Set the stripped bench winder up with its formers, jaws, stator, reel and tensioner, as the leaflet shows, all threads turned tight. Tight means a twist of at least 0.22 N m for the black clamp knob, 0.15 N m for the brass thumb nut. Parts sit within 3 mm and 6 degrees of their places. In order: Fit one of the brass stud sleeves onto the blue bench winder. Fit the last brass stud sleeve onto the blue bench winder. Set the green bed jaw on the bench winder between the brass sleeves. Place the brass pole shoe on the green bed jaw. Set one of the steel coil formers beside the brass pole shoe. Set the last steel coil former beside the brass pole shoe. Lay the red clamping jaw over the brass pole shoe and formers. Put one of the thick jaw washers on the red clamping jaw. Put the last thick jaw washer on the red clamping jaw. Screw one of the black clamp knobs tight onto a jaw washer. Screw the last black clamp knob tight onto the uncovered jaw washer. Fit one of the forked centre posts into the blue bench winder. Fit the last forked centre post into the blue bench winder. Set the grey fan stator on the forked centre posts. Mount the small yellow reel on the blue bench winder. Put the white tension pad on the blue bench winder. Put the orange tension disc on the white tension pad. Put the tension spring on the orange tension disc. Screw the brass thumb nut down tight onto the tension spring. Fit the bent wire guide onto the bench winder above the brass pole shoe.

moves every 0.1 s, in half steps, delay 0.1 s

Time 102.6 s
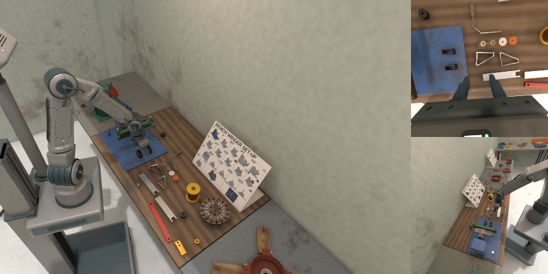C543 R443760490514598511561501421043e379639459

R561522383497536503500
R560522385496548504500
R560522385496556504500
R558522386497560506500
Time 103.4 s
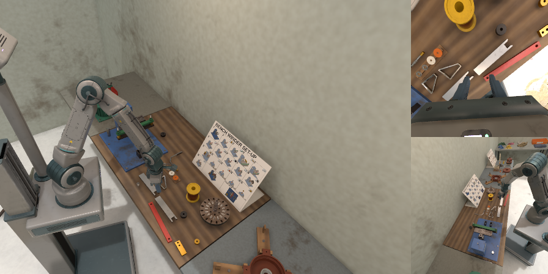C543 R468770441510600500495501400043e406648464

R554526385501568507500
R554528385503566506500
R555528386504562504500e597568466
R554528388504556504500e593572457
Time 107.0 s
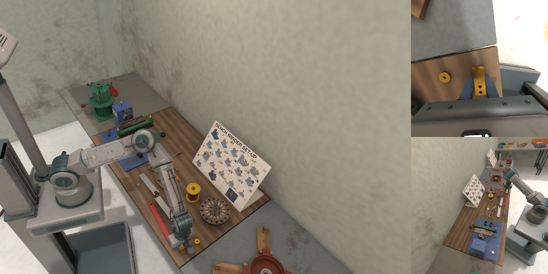C543 R497795383500600500415500447024e454686444

R461466582e457450567
R450462602e443442576
R445462611500498500500e433440580
R443464615e426444576
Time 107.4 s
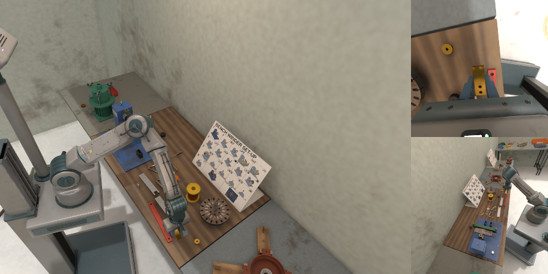C543 R489788398501600500415500447024e446678455

R445466614e419448572
R443466615501498501500e414454567
R443468615
R445468617500496500500
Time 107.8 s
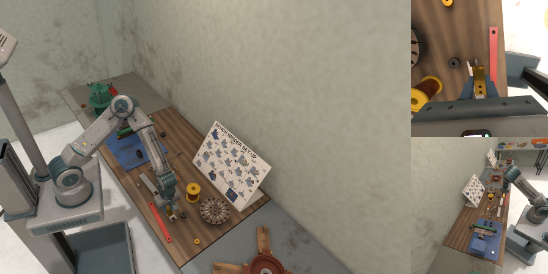C543 R477781423501600500416501445024e429666471

R445468614
R445468614e399472546
R446470615501498501500e400480542
R448470617501496501500e400482534
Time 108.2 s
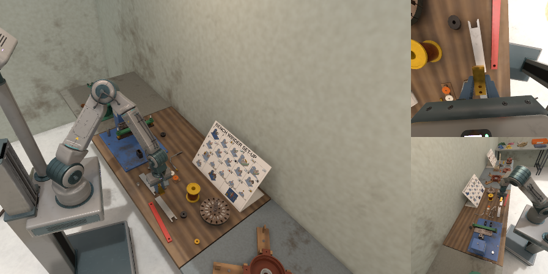C543 R465774447501600500417501444024e407658481

R446472615e403486528
R445474617500498500500e404490524
R446474618500496500500e408496519
R446474618e412500515
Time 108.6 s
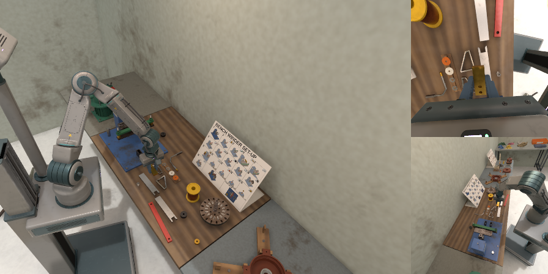C543 R453768472501600500418501443024e386655488

R445472617501498501500e420504514
R443472615501498501500e424508512
R445472614
R446474615500496500500
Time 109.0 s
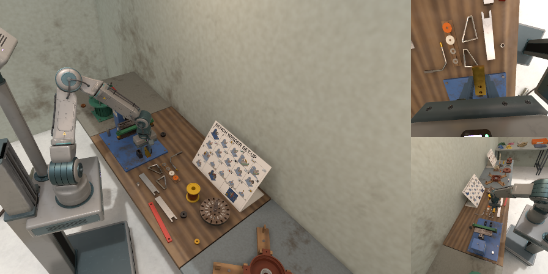C543 R440762500500600500420500441024e364656491

R446474615
R445474617e449522515
R443474615501498501500e455526517
R445476614e462528519
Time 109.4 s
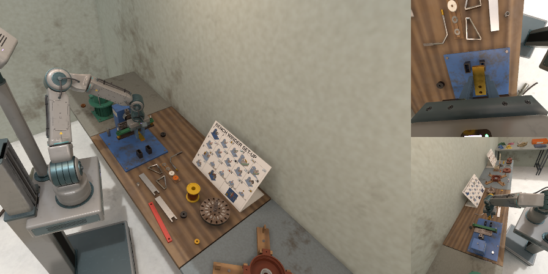C543 R429757522500600500420500440024e355660493

R452480601e473526519
R460488584503498500500e482524519
R474504555e490520516
R485516530
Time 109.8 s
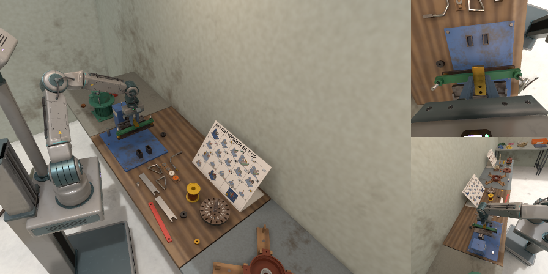C543 R419753543500600501421500438024e349665497

R494512511500500500500
hold
R501500499
hold
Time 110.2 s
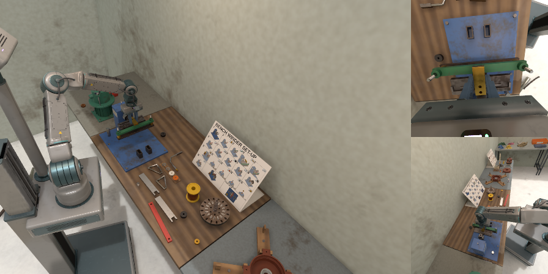C543 R416755547500600501421500438024e348668499

hold
hold
R499504499
R499508499
